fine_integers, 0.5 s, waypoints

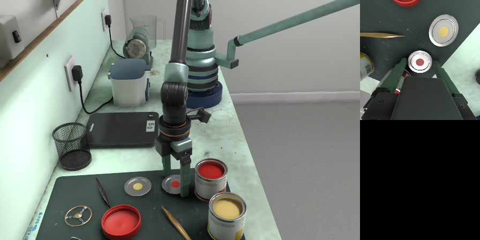R 382 255 19, 0 0 -100, -26 -97 0, 69. Camera 780 643 544, -62 -58 -54, -68 73 0
38187,25486,1854,-31117,4124,-48,6898

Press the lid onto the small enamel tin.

37862,26001,10701,-31112,4121,-24,5900
